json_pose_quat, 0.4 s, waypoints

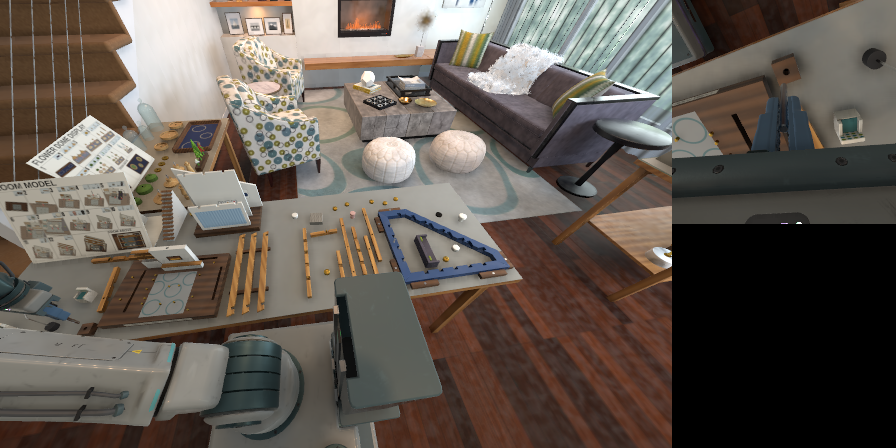R 635 -234 116, 0 0 -100, 97 -23 0, 7. Base. Head -97 49. Camera -86 72 739, -8 -66 -75, -99 12 0
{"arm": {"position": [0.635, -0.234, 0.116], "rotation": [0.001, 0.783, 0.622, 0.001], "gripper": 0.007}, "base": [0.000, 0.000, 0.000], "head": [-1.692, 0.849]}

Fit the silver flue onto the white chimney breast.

{"arm": {"position": [0.572, -0.289, 0.179], "rotation": [-0.001, 0.787, 0.617, -0.002], "gripper": 0.000}, "head": [-1.691, 0.849]}
